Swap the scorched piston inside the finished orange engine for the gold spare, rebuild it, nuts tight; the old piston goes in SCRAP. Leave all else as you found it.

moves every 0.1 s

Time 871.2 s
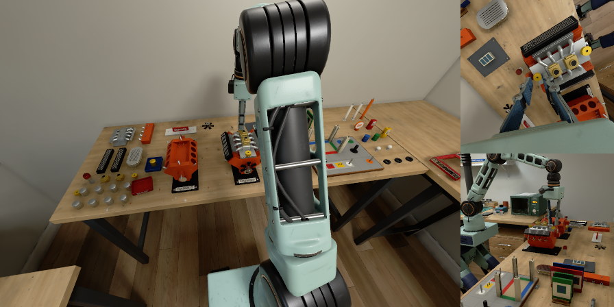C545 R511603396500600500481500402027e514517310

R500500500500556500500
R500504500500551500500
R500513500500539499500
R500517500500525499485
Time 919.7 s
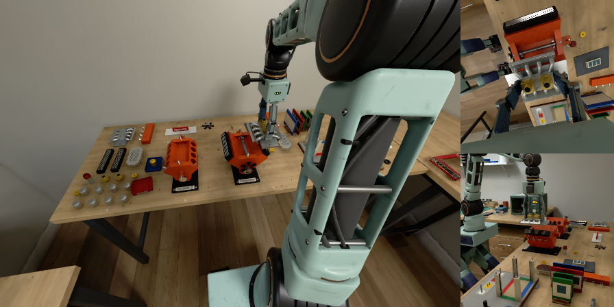C545 R535596378500600500484500599079e532507292

R559520494
R553527494
R542540495
R529551497
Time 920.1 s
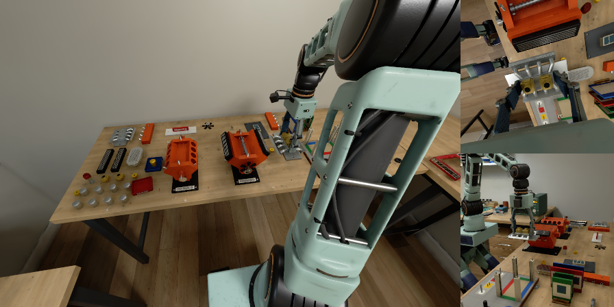C545 R556611376500600500484500599079e538508295

R514557499
R505558499
R500549499
R499536500501501500500
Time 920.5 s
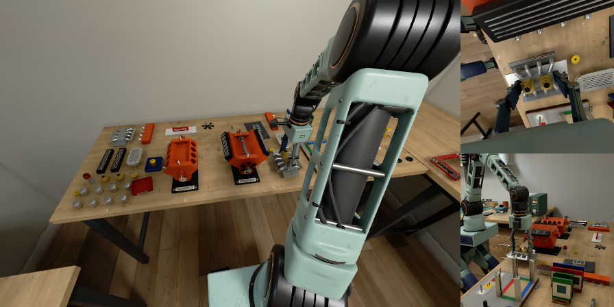C545 R558634375500600500484500599079e542513305

R499523500
R500515499
R500508500
R500506500
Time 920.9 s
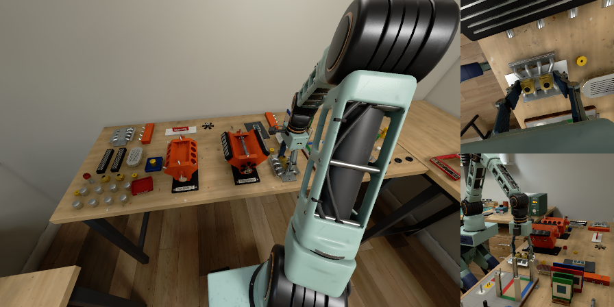C545 R558640375500600500485500599079e543516308

hold
hold
hold
R500500500500500500500
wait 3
R500500500500500500513
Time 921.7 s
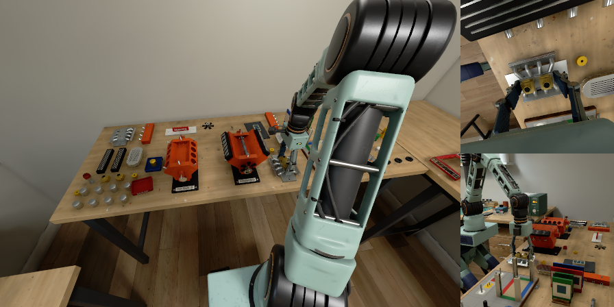C545 R558641375500600500485501599079e543516309

hold
hold
hold
R500499500
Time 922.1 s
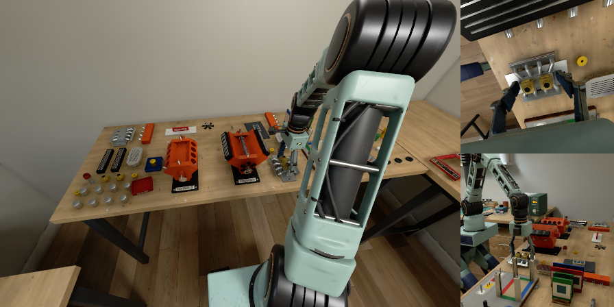C545 R558641375500600500485501599092e543516309

R500496500
R499491500
R499485500
R499477500500500500497
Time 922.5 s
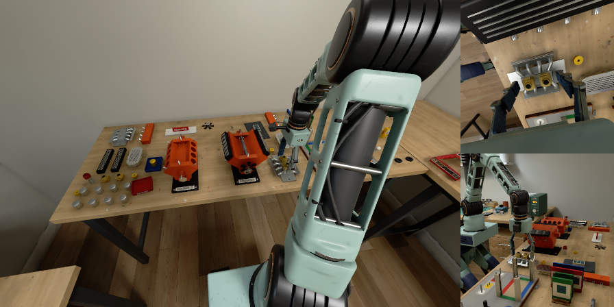C545 R558635375501600500485500599092e543515307

R498468500500502499500
R494459500501507497495
R487453500502513494500
R479453499502519491500
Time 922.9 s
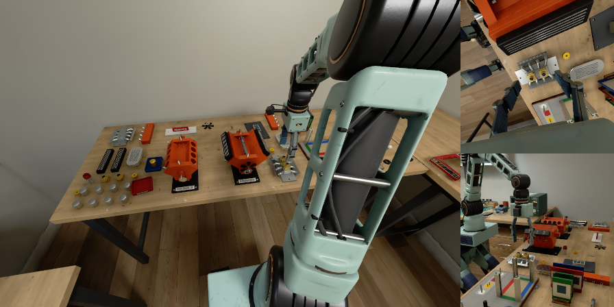C545 R554617375507600502499498600087e537509298

R471458498503523489500
R466467498505525487495
R463474499507527487500
R461481499509527487500
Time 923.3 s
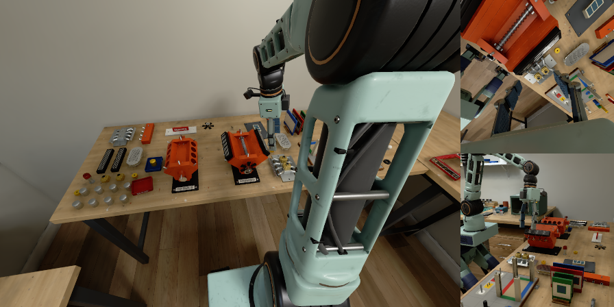C545 R538603374527596505536486592082e528506289

R459486498511528487500
R459490498512527487495
R459492498513527487500
R457493498515526488500
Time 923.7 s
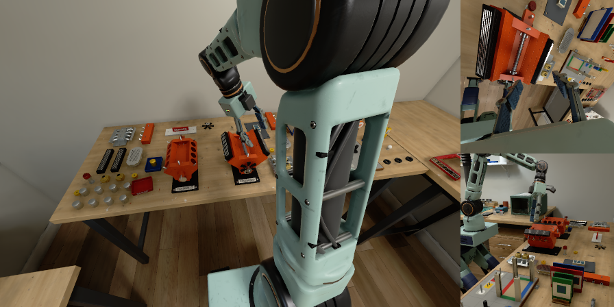C545 R520598373547588508564460566077e520507291

R455494498517525488500
R454496498517523489495
R452499498517521490500
R454506498516518491500
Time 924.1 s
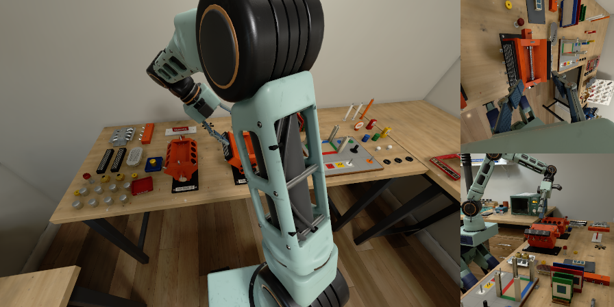C545 R499597372564576510572436529072e506512298

R460519498513513493500
R470528498509509495500
R485530500506506497500
R496525500503503499497
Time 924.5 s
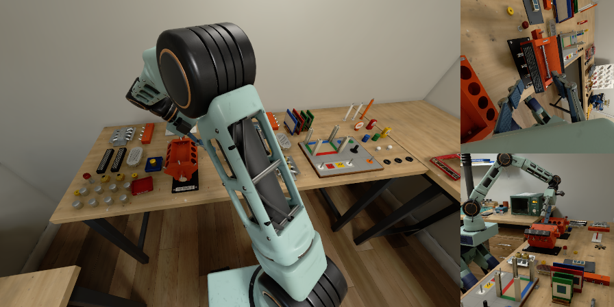C545 R488608371571570511569429511072e493521305

R501515500501501501497
R502505500
hold
hold
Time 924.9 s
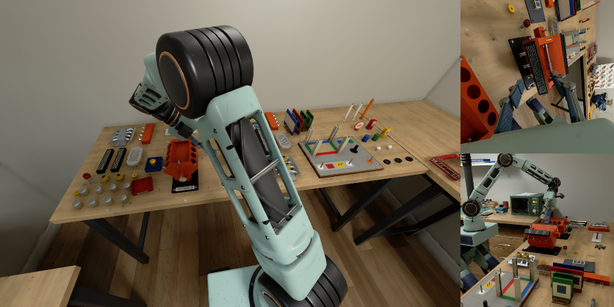C545 R489610371570571511570429511069e492522306

hold
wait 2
R502503501
R504507501
R510512502
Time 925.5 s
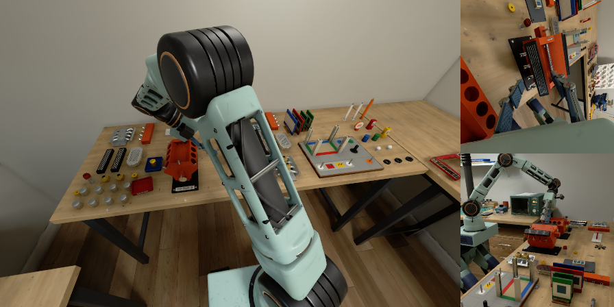C545 R490613372570571511570429511069e493522306

R514515502
R514514502
R510510501
R506506501
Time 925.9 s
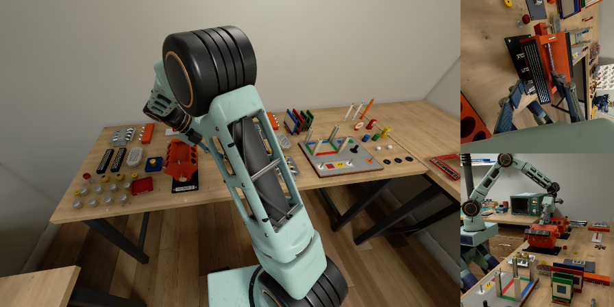C545 R496618373570571511570429511069e494522307

hold
hold
R499500500500500500479
hold
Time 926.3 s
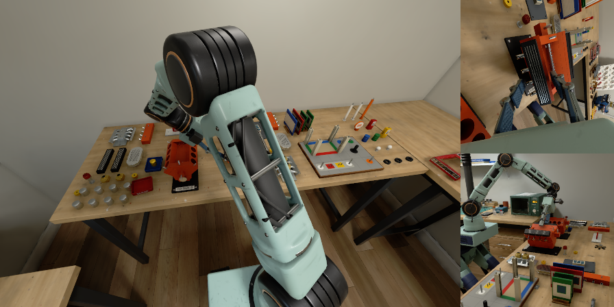C545 R496618373570571511570429511061e494522307

hold
hold
hold
hold
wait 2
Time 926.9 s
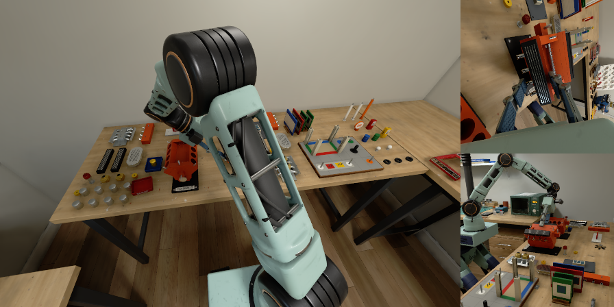C545 R496618373570571511570429511056e494522307

R497497499
R494493499
R491490499
R489489499
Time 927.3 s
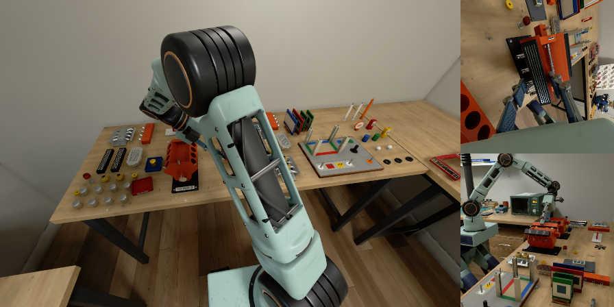C545 R493615372570571511570430511056e493522307

R483486503500500503500
R478483509499500507500
R476485519498500514500
R476490527497500519500
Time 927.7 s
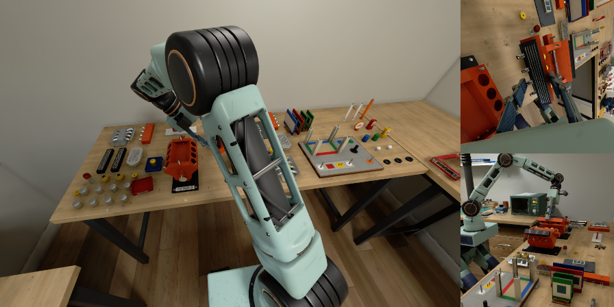C545 R483609378558581509580441512056e494522308

R480495532497500519500
R483499533498500517500
R490506526499500512500
R497511518500499507500
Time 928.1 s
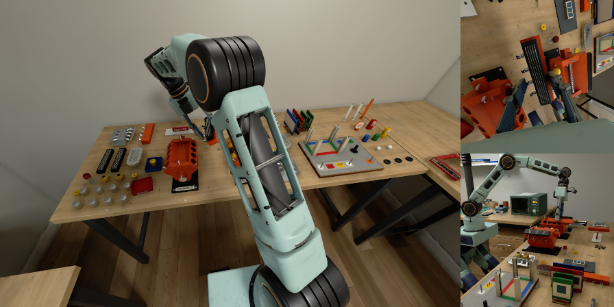C545 R477609390539592506591460514056e498526315

R500510509
R501505503
hold
hold
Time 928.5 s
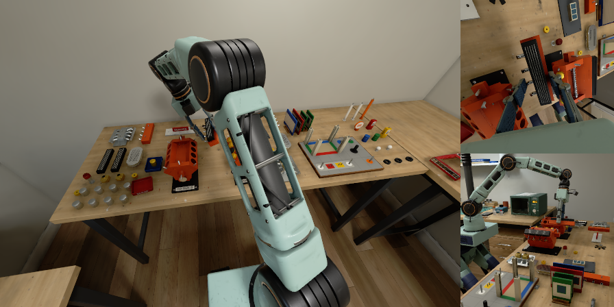C545 R477612392538592506591461515056e498527317

hold
R498492500
R496485503500500501500
R497483513499500503500
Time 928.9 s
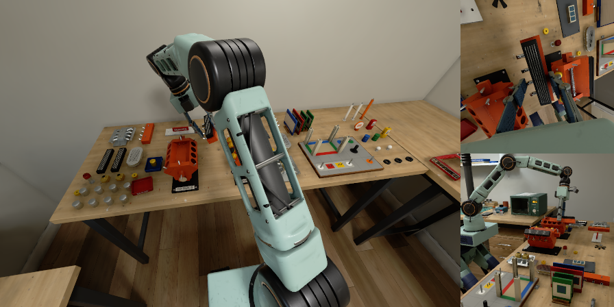C545 R476607393537593506592463515056e498527317

R503487525499500505500
R510500537498501509500
R515513543498501512500
R515530540499500515500
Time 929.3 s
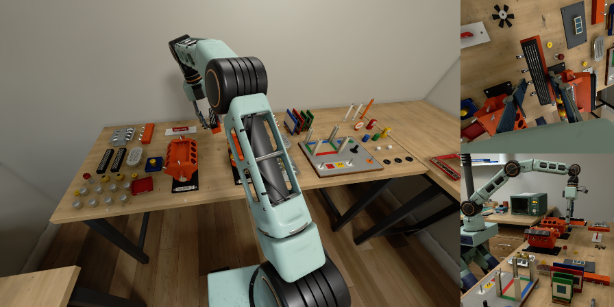C545 R481610409523597502596477515056e502536327

R510541529499500516500
R505550516499500515500
R501555506499500513500
R500549501500500508500
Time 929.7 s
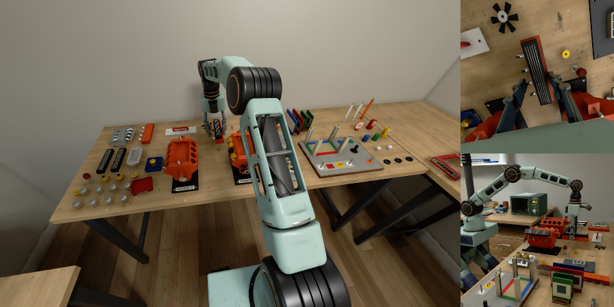C545 R483632415503600500599497515056e511542335

R499538499500500504500
R499525499
R500515499500500501500
R500508499
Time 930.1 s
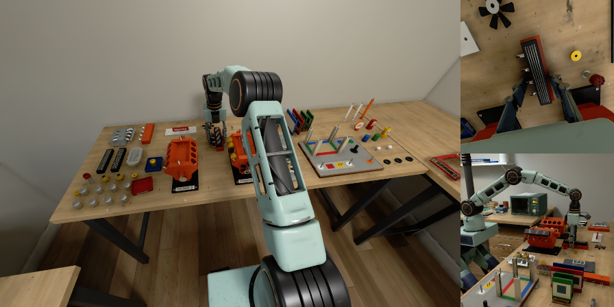C545 R483642415500600500599500515056e513545337

R500506500
R500505500
hold
hold
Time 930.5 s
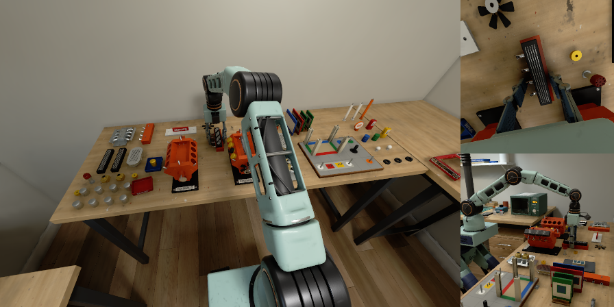C545 R483642416500600500599500515056e513545338

R500500501
hold
hold
hold
R500501500500500500514
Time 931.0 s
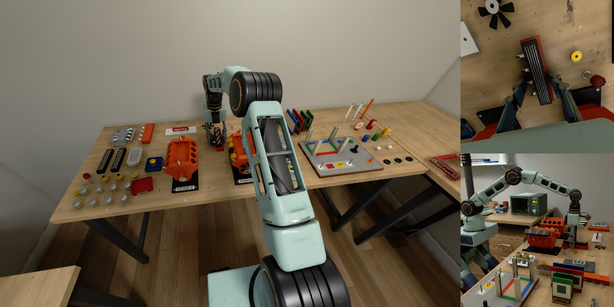C545 R483642416500600500599500515056e513545338

hold
hold
hold
hold
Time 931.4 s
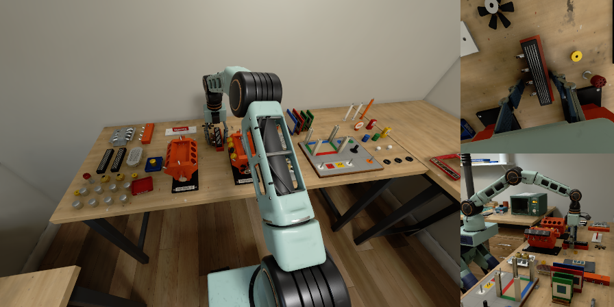C545 R483642415500600500599500515070e513545338

R500498500
R500495499
R500485499
R500473500500500500493
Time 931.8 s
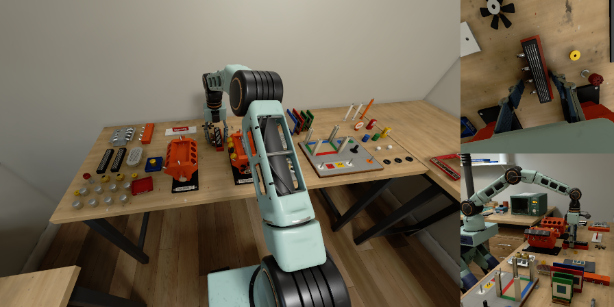C545 R483639415500600500599500515070e513544337

R500463498500500498500
R501459495501500495487
R503458486502500488500
R505459476502500481491
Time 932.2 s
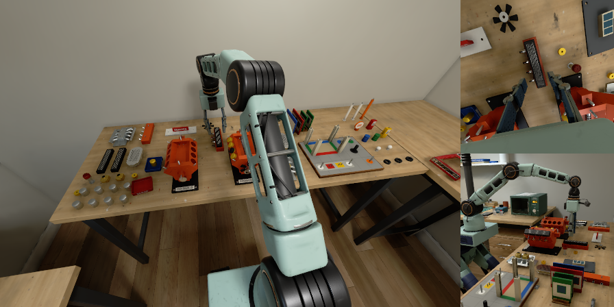C545 R483622412509600502598491515056e510537331

R506467468503499477500
R508476463503500475491
R508484458503500475500
R508491456503500475491
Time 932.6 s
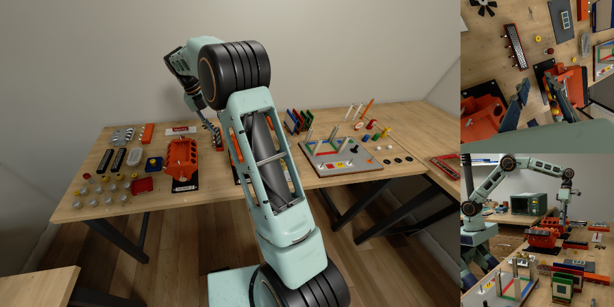C545 R486610396542590507589457514041e500527318

R510496454503500476500
R510500451503500478500
R512505457502500484500
R514510468501500490500
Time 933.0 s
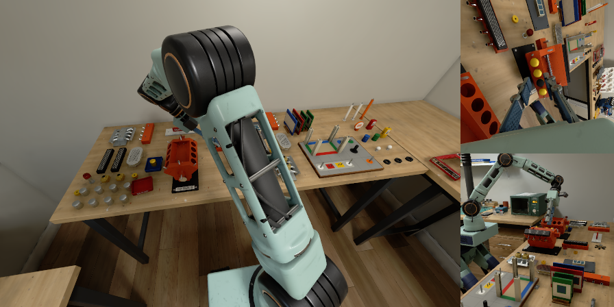C545 R491610377567573512573432511034e493522306

R512509483
R506506493
R502503499
hold
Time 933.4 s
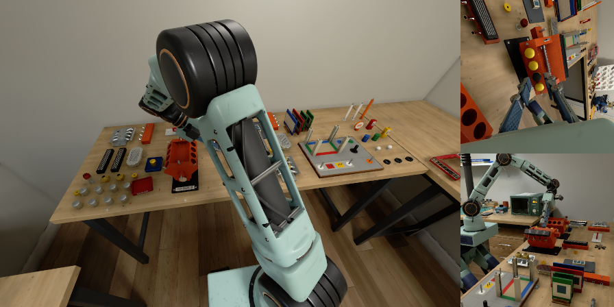C545 R494613372569571512570430511034e493521304

hold
hold
R503504500
R506509499
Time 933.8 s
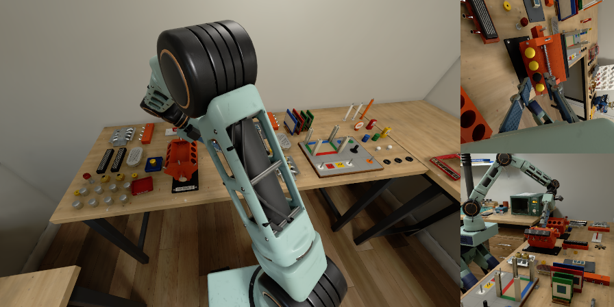C545 R495614372569571511570430511034e493521304

R508510500
R508508501
R505505500
hold
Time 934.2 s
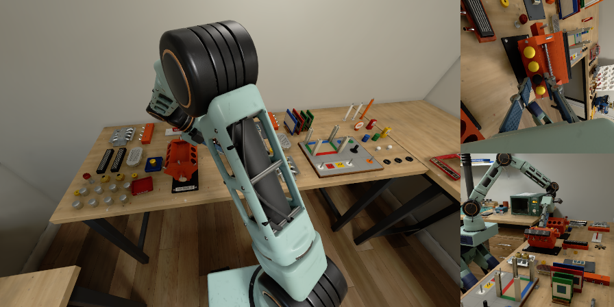C545 R498617372570571511570430511034e494521305

R500500500
R500500500500500500481
hold
R500500500
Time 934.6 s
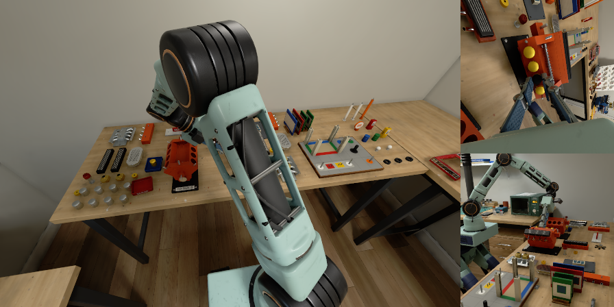C545 R498617372570571511570429511023e494521305

hold
hold
hold
R500500500500500500490
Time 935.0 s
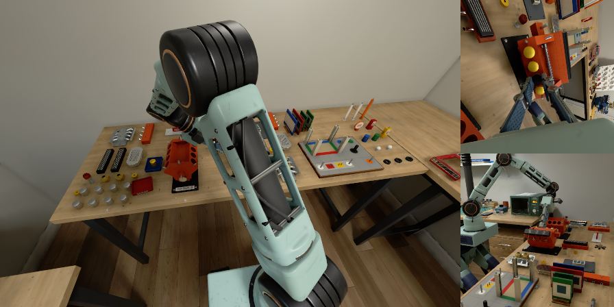C545 R498617372570571511570429511022e494521305

hold
hold
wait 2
R496497500
R493494499
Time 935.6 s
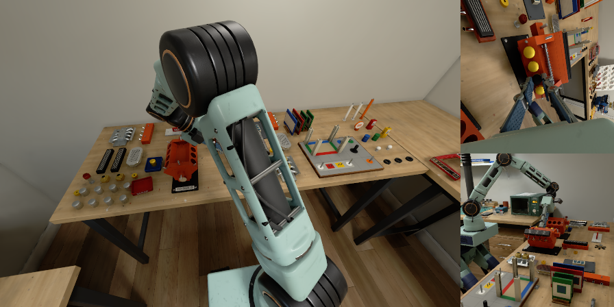C545 R497617372570571511570429511022e493521305

R488488498500500500500
R482483497
R474478496500500501500
R466474494500500502500
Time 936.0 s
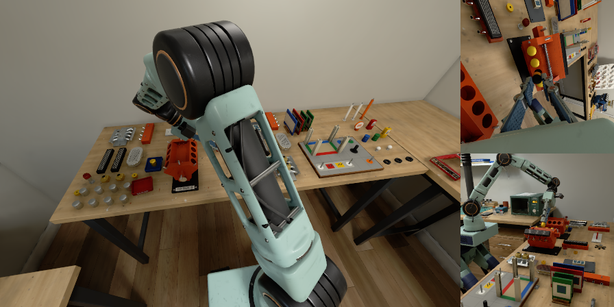C545 R489609371569572511571430511022e493521304

R459474492499500505500
R450476490499500509500
R447482487498500512500
R447488486497500514500
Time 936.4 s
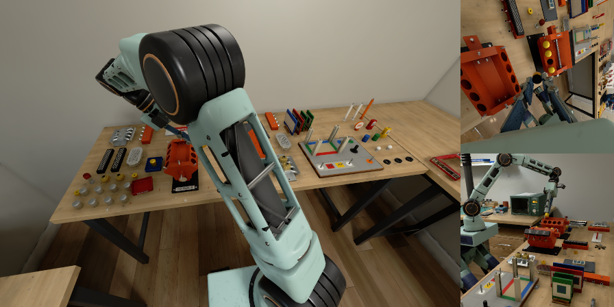C545 R467600366557581509580442513022e490521302

R447493486497500515500
R448497486498500517500
R449501486498500517500
R449503485497500518500
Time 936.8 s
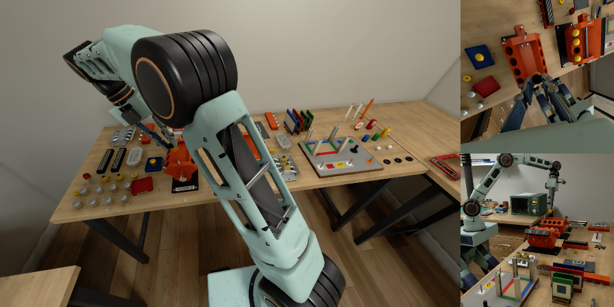C545 R444599359536593506592463515022e487522301

R449508485497500518500
R449512485498501517500
R450519486498501516500
R452528486498500515500
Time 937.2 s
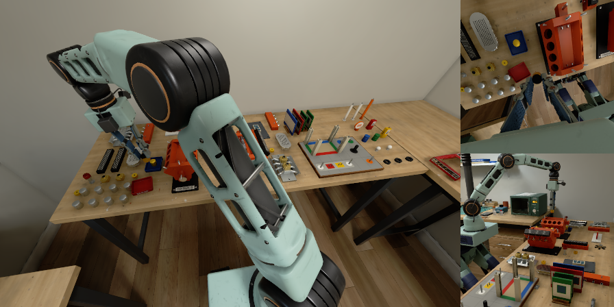C545 R422605353513599502598487515022e485524302

R462538489498500512500e496507508
R471545491499500510500
R484542496499500507500
R494533498
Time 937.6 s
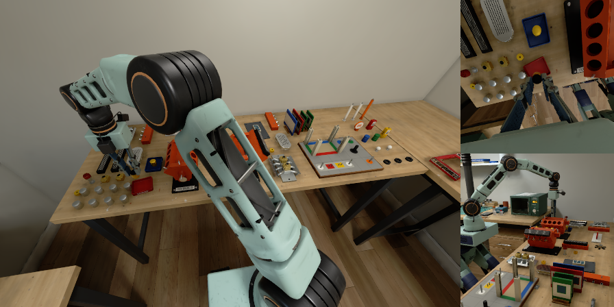C545 R411623349501600500599499516022e483528305

R499519500
R501508500
hold
hold
hold
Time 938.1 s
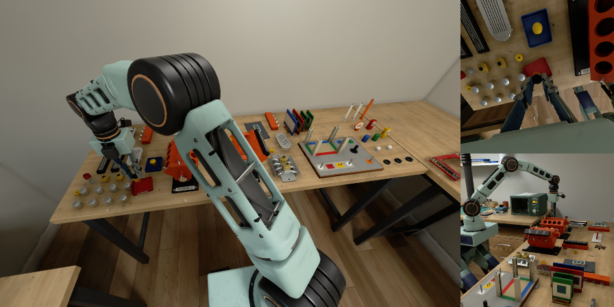C545 R411626349500600500599500516022e482529306

R500495500
R500490500
R501490500
hold
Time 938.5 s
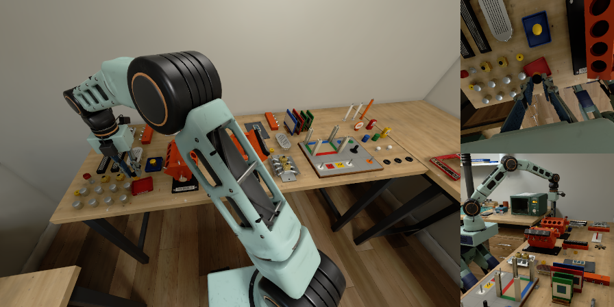C545 R411623349500600500599500516022e483528305

R502509500
R503522500
R502528501
R501527501
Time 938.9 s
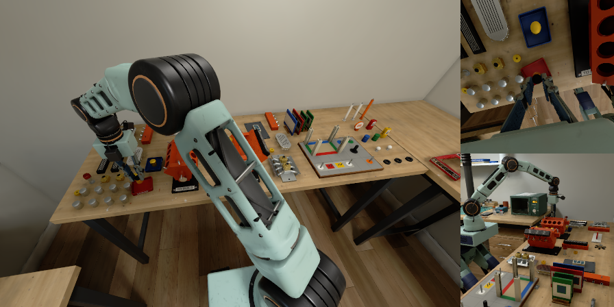C545 R412631349500600500599500516022e482529306

R500520500
R500513499
R500509500
R500507500
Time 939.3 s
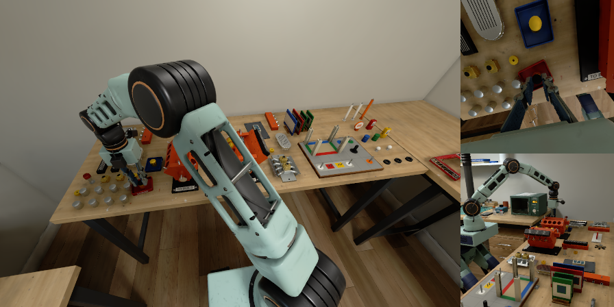C545 R412637349500600500599500516022e480531308

R500504500
hold
hold
R500501500
hold
hold
hold
R500500500
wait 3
R500500500500500500511
